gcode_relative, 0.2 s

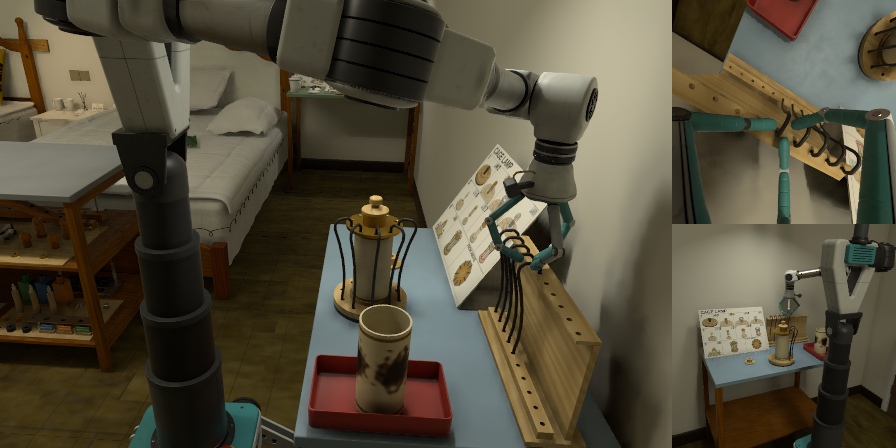R 664 -133 191, 0 0 -100, 1 100 0, 21, tips 0 -17 168, 15 9 168, -14 8 168. Base. Camera 338 -847 601, 0 91 -42, 100 2 2

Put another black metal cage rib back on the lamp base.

G91 G1 X-0.7 Y0.2 Z-0.8 A0.0 B0.1 C0.3 S11.9
M100 (thumb) 0.0 3.0 0.0
M100 (index) -2.0 -1.0 0.0
M100 (middle) 1.0 -1.0 0.0
